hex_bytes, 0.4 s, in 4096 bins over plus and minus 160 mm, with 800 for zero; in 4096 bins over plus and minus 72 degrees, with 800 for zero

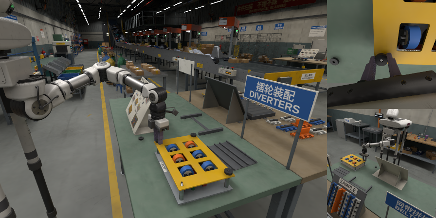R -28 449 749, 0 100 0, 53 0 -85, 27. Base. Camera 534, 0 36 93, 100 1 0

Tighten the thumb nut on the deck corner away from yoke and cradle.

7F78028037FE7FFD5FFFD800800800
